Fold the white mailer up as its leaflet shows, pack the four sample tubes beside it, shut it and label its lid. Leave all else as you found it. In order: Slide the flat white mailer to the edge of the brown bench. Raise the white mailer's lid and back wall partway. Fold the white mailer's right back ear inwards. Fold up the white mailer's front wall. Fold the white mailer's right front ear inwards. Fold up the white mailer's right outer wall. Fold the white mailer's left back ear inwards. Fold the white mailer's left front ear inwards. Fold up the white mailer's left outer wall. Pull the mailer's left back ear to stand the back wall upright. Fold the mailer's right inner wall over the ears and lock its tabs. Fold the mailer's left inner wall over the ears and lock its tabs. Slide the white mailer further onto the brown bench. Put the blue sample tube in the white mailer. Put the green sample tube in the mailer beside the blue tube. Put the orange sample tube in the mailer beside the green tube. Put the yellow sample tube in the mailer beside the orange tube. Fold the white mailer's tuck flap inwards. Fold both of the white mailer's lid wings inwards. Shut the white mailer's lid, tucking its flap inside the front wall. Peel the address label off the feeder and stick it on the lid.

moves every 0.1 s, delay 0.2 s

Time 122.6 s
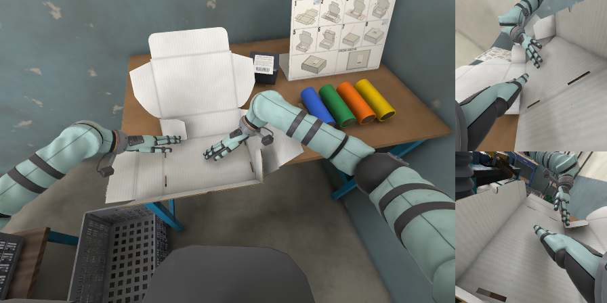C558 R503633325508595470401510506025t547587562i523620581m503630585e577589291 L443632329513599507415514450024t547413562i522380581m504372588e379588254 E502550

L501502502m500497493
L502501503m500496493
Rm487476518 L502501503m500497493
L500499501m499497493
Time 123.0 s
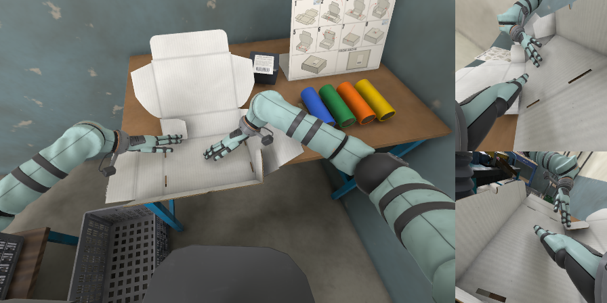C558 R503633325508595470401510506025t547587562i523620581m503629585e577589291 L443633330513599507415514450025t547413562i522380581m504369582e380589255 E502550

L489487492500503500500m499500497
Rm488476518 L476475483500506500500e482480483
L463476484501509499500m499501502e482479480
Rm488475518 L456482490501512497500m500502505e486482484
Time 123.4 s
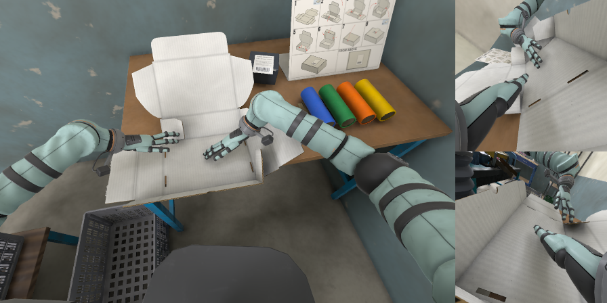C558 R503633325508595470401510505025t547587562i523620581m503630585e577589291 L438628326513599507413515453026t547413562i522380581m504368577e376584251 E502550

Rm488475519 L453487495500511498500m500502507
L455491496500508500500
L472495497500505500500m500502504
L490497499m500502503
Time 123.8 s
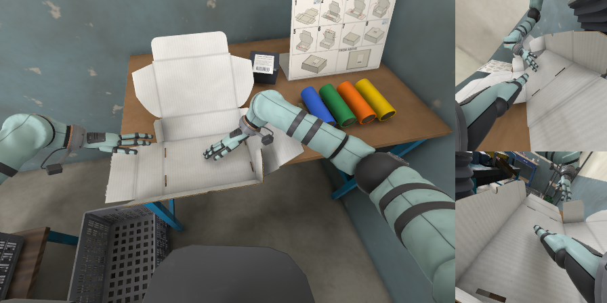C558 R503633325508595470401510506025t547587562i523620581m503629585e577589291 L417622322517598506407518468025t547413562i522380581m503369583e371577245 E502550

Rm488475518
hold
hold
L489505485500499499500
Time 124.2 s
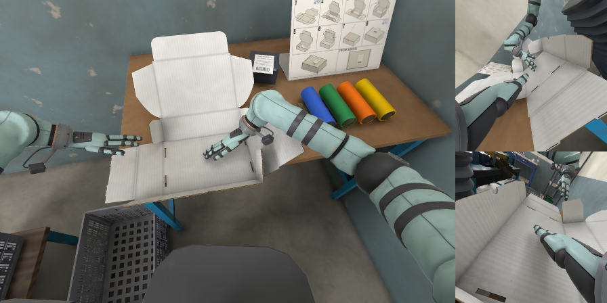C558 R503633325507595470401510506025t547587562i523620581m503629585e577589291 L416621322517598506407518469025t547413562i522380581m503371585e370576245 E502550

Rm488475518 L477511469501498497500
L472513463501498496500
L474513463501499496500
L487511463501500496500
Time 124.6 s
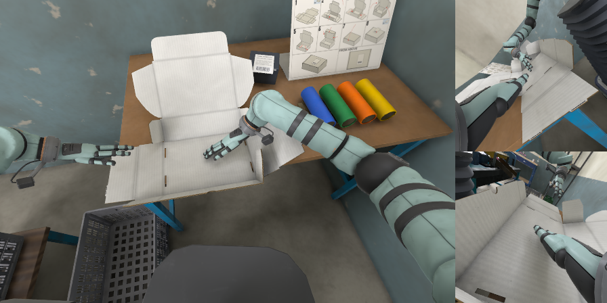C558 R503633325507595470401510506025t547587562i523620581m503629586e577589291 L406626310522597508408523467025t547413562i522380581m503371586e369576233 E502550

L501509462501501497500
L508508461501502497500
L509507461500503497500
L509507462500503497500
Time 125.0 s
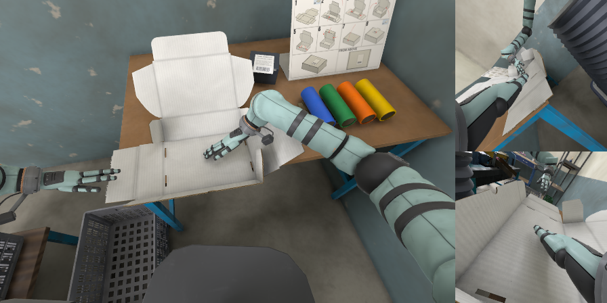C558 R503633325507595470401510506025t547587562i523620581m504629585e577589291 L406630295526596510409528469025t547413562i522380581m503371586e371577216 E502550

L508508462501503496500
L508508461501503496500
L510507465500502497500
L517506482500502498500
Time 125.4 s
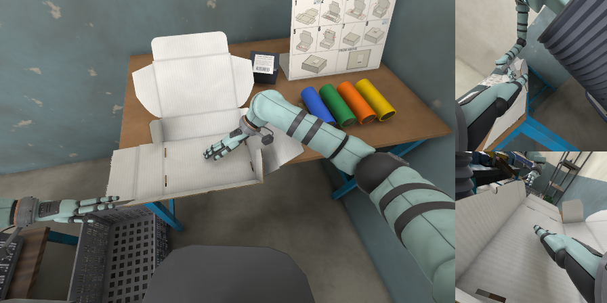C558 R503633325507595470401510506025t547587562i523620581m503629586e577589291 L409634277532594510410533473025t547413562i522380581m503371586e375578201 E502550

L525505500499503499500
Rm489475518 L528505509499503500500
L526503511499502501500
L513492515494500503500
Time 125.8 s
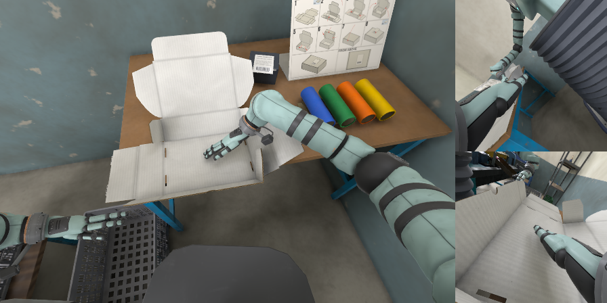C558 R503633325508595470401510506025t547587562i523620581m503629586e577589291 L419636274533594509409535476025t547413562i522380581m503371586e377581200 E502550

L500481520489498505500
L499479524486497505500
L505481525485496504500m500501500
Rm489475518 L512484523485496502500
